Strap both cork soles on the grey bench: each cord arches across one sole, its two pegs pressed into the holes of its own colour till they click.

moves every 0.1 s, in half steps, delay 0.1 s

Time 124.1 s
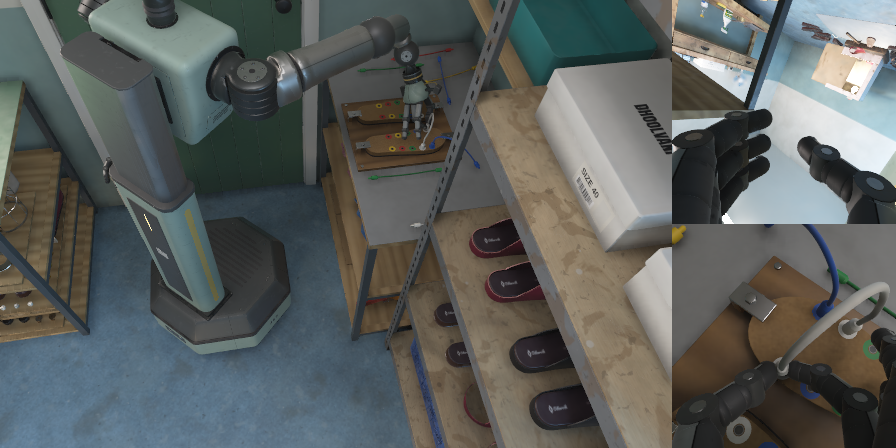C557 R586813549537582455436488425005t500486643i523578645m500509644r477589640e533713526 L329858523449506414583530453022t500521645i523481647m500481647r477481647e363779597

R498522498t500535476m500453458
R498528496
Rt500529481m500454458
Rt500528481m500454458
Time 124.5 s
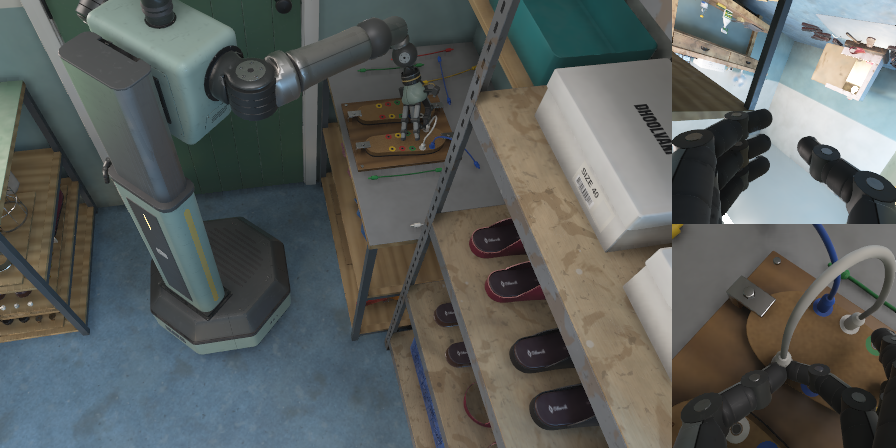C557 R585815549537581455435488425000t500493639i523578645m500508644r477589640e532715527 L329859523449506414583530453022t500521645i523481647m500481647r477481647e363779597

hold
R502518494
hold
R502518498
R500518504
R498518506
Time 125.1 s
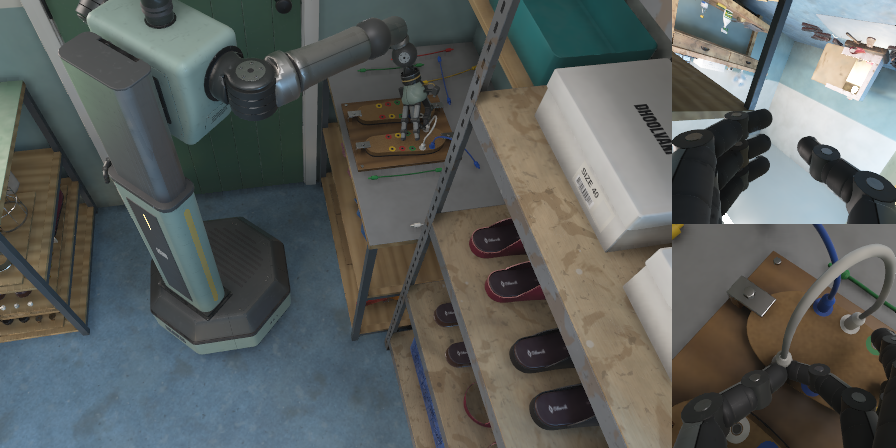C557 R585815549537581455435488425000t500494639i523578645m500508644r477589640e532716527 L329859523449506414583530453022t500521645i523481647m500481647r477481647e363779597

R500514506
hold
R500514504
Rm500453456
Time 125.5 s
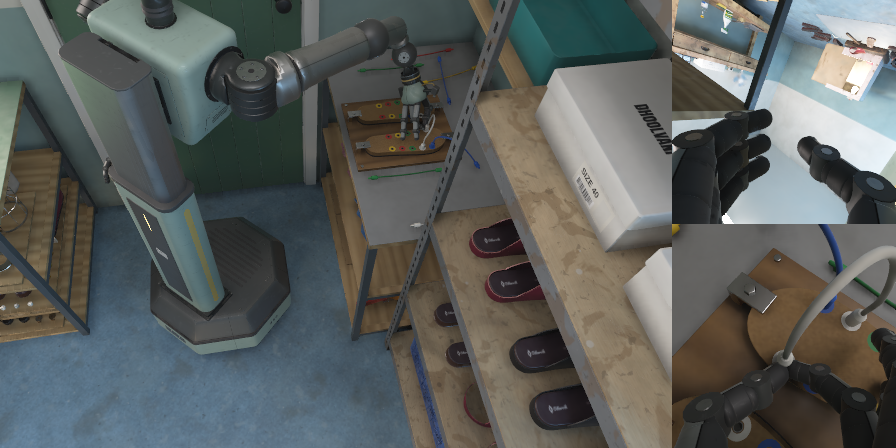C557 R585816550537581454435487425000t500494639i523578645m500509644r477589640e531717529 L329858523449506414583530453022t500521645i523481647m500481647r477481647e364779597

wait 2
R500514508
R497514512
R497514514
R497514516
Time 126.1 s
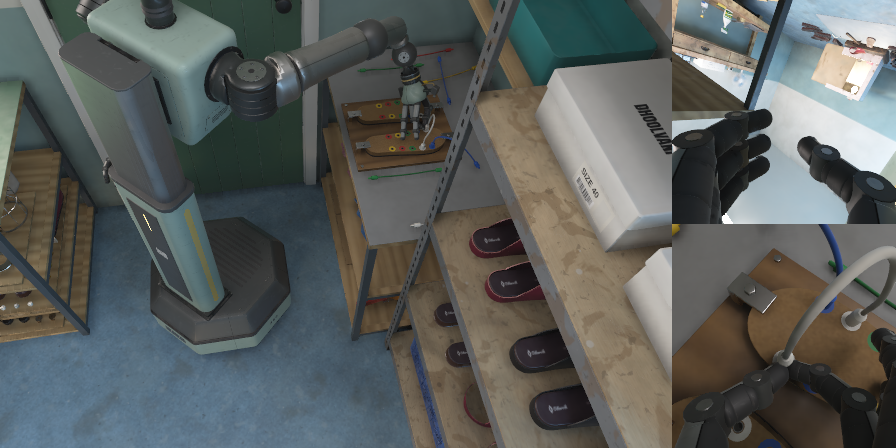C557 R585816550537581454435487425000t500495639i523578645m500509644r477589640e530718529 L329858523449507414583530453022t500521645i523481647m500481647r477481647e364779597

hold
hold
R497506514t500525482
R495500514t500517489i500506497m500461471r500503498
